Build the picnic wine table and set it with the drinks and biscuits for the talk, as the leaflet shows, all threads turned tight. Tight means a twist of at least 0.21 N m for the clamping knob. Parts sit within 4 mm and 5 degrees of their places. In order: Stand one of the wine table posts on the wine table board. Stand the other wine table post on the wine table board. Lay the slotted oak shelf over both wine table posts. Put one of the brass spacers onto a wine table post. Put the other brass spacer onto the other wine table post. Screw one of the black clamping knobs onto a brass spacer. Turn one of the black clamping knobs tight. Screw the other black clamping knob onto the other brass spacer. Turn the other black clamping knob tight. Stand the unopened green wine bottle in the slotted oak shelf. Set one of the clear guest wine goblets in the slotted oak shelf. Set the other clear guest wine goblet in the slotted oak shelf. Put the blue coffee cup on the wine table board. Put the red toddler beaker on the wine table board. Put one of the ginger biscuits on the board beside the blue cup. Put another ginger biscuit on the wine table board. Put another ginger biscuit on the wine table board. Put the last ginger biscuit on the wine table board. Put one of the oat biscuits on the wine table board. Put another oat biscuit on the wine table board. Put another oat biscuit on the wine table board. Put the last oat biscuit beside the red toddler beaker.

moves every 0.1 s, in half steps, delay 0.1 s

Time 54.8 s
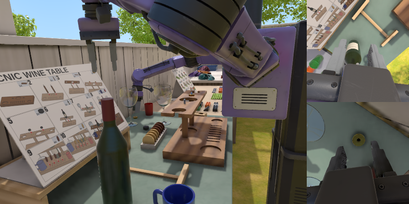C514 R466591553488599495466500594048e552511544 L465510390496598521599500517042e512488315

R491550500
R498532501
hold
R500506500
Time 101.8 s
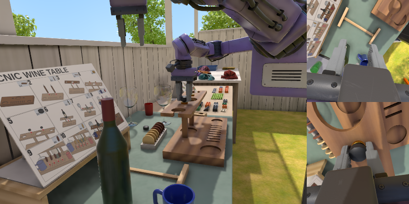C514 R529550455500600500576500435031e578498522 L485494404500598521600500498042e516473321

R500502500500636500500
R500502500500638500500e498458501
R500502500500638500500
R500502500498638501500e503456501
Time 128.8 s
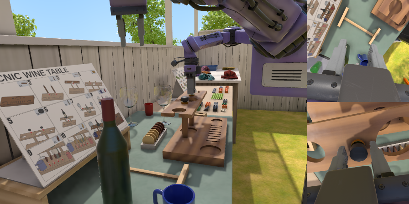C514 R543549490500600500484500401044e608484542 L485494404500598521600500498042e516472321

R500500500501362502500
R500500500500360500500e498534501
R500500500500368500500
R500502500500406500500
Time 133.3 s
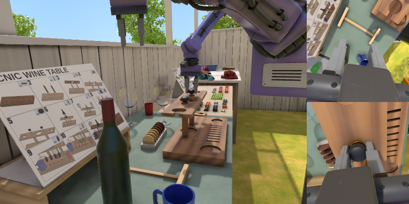C514 R543549490500600500587500450031e601437509 L485494404500598521600500498042e516472321

hold
hold
hold
hold
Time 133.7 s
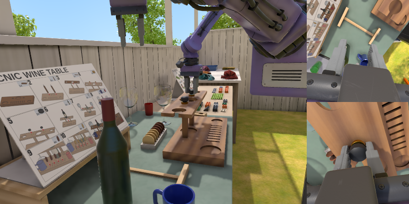C514 R543549490500600500582500443031e600435507 L485494404500598521600500498042e516472321

R500500500500500500500
hold
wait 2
R500500500500498500513
hold
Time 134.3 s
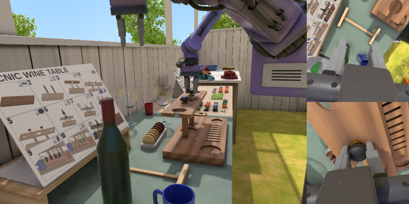C514 R543549490500600500582500443042e600435507 L485494404500598521600500498042e516472321

hold
hold
R500500500500484500500
R500502500500442500500
R500502500500402500500e508532553
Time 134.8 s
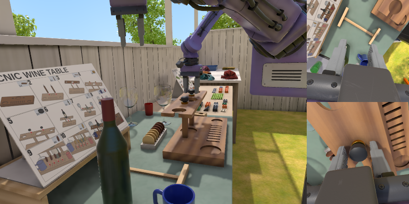C514 R543549490500600500583500444044e600436507 L485494404500598521600500498042e516472321

R500502500500376500500
R501500502500368500500e514548569
R501500502500366500500
R500500500500366500500e514552560
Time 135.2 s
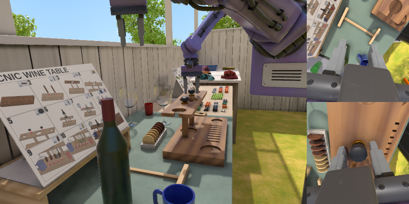C514 R543550490500600500599500513044e603443519 L485494404500598521600500498042e516472321

R500500500500366500500
R500500500500366500500e511554551
R501500502500366500500
R501500502498364501500e509552543
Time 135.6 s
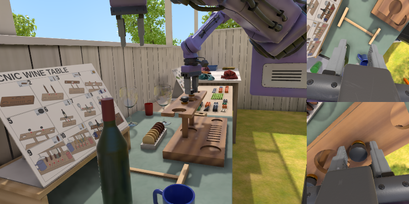C514 R543550490500600500568500573044e604450525 L485494404500598521600500498042e516473321

R500500500498364501500
R500500500500366500500e507550535
R500502500500366500500
R500500500500366500500
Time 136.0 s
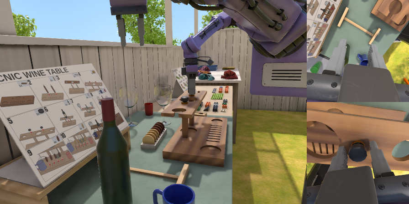C514 R543550490500600500496500600044e606458532 L485494404500598521600500498042e516472321

R500500500500364500500e506544524
R500500500501364502500
R500500500500366500500
R500500500500366500500e505544518
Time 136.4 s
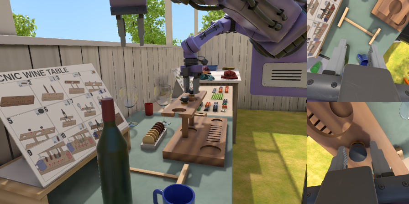C514 R543550490500600500420500560044e607467537 L485494404500598521600500498042e516472321

R500500500500366500500
R500500500498364501500
R501500502498364501500e507536512
R501500502500364500500
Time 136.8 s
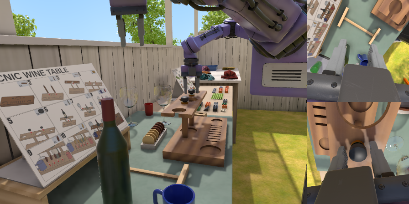C514 R543550490500600500400500497044e607472539 L485494404500598521600500498042e516472321

R500500500500366500500e504538512
R500500500500366500500
R500500500498366501500
R500500500498366501500e504534507
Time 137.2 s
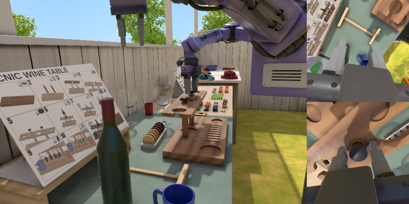C514 R543550490501600500432500427044e608478540 L485494404500598521600500498042e516472321

R500500500499364503500
R502500499501364502500
R500500500500364500500e503532505
R502500499500366500500
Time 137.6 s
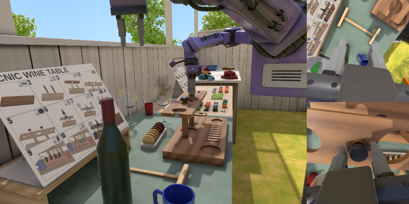C514 R543550490500600500513500401044e608484542 L485494404500598521600500498042e516473321

R500500500500366500500
R500500500500382500500e502532504
R500500500500420500500
hold
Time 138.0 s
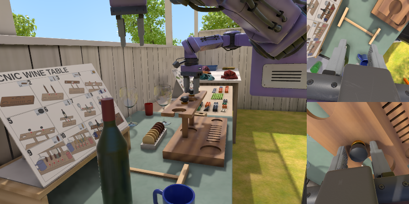C514 R543550490500600500572500430044e608488542 L485494404500598521600500498042e516473321

hold
hold
hold
R501500502500500500460
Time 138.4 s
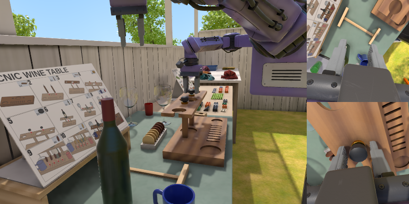C514 R543550490500600500583500444044e608490542 L485494404500598521600500498042e516472321

R501500502500500500460
R500500500500500500461
R500500500
R500500500500518500500
R500502500500558500500
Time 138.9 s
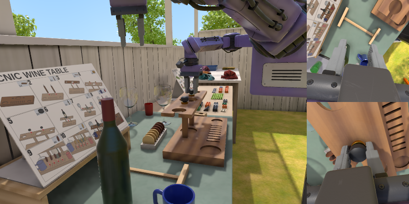C514 R543550490500600500583500444031e608490542 L485494404500598521600500498042e516472321

R500502500500598500500
R500502500500624500500e499474498
R500502500500634500500
R500502500500638500500
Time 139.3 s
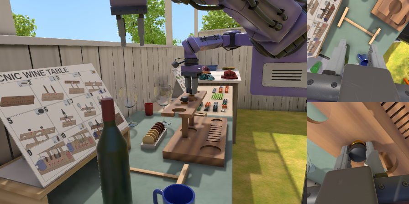C514 R543550490500600500550500413031e608487542 L485494403500598521600500498042e516472321

R498502501500638500500e497468495
R498502501500638500500
R498502501500638500500e497472495
R498502501500638500500
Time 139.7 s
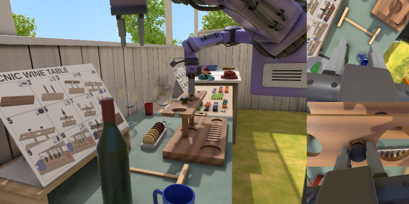C514 R543550490500600500464500407031e608480541 L485494403500598521600500498042e516473321

R498502501500638500500e496470493
R498502501500638500500
R499502503500638500500e497468490
R499502503500638500500
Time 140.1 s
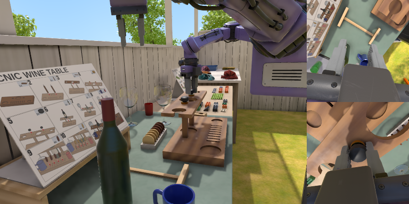C514 R543550490500600500408500461031e607474539 L485494403500598521600500498042e516472321

R501502502500638500500e499468489
R501502502500638500500
R501502502500636500500
R501502502500636500500e496462484
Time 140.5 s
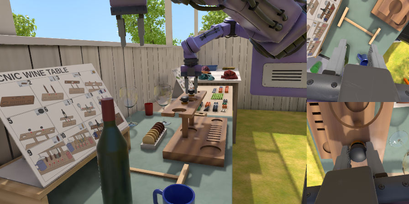C514 R543550490500600500405500530031e607470538 L485494403500598521600500498042e516473321

R501502502500638500500
R500502500500638500500e494462480
R500502500500638500500
R500502500500638500500e493458474
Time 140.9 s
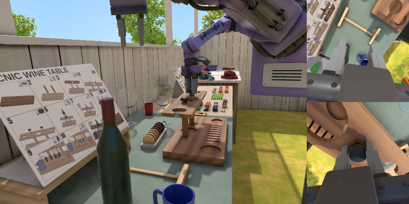C514 R543550490500600500455500589031e606462535 L485494403500598521600500498042e516472321

R500502500500638500500
R500502500500638500500e492456468
R502502499500636500500
R502502499500636500500e491454462
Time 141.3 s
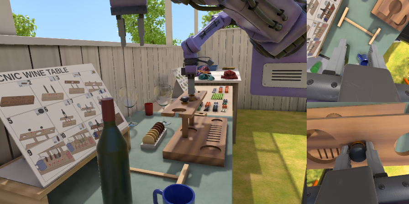C514 R543550490500600500532500595031e605455530 L485494404500598521600500498042e516472321

R502502499500636500500
R502502499499638498500e488452452
R500504500499638498500
R500504500500638500500e485454442
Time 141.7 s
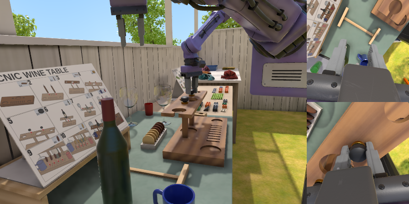C514 R543550490500600500590500543031e603446522 L485494404500598521600500498042e516472321

R500504500500638500500
R501504497500638500500e480448411
R499504498500620500500e476448395
R500504500502580499500
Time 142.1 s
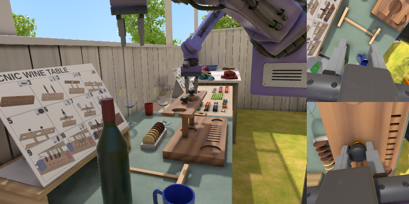C514 R543550490500600500590500456031e600436507 L485494404500598521600500498042e516472321

hold
hold
hold
hold
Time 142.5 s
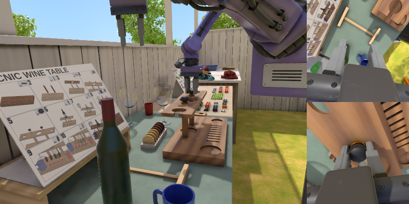C514 R543550490500600500576500435031e599433501 L485494403500598521600500498042e516472321

R500500500500500500500
hold
hold
hold
R501500502500498500513
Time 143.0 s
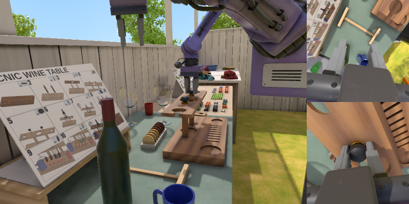C514 R543550490500600500575500434031e599433501 L485494404500598521600500498042e516472321

hold
hold
R500500500500500500500
hold
R499500498500472500500
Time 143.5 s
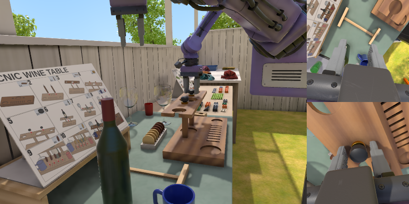C514 R543550490500600500576500435044e599433501 L485494404500598521600500498042e516472321

R499502498500430500500
R502502499500392500500e511530562
R501502502500372500500
R501502502500366500500
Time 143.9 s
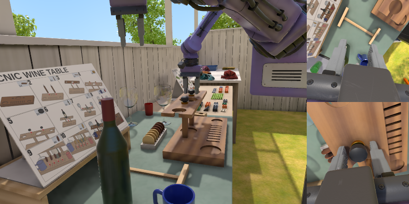C514 R543550490500600500592500461044e599435506 L485494403500598521600500498042e516472321

R500500500500366500500e514546569
R500500500500366500500
R500500500498366501500
R500500500498366501500e512552557
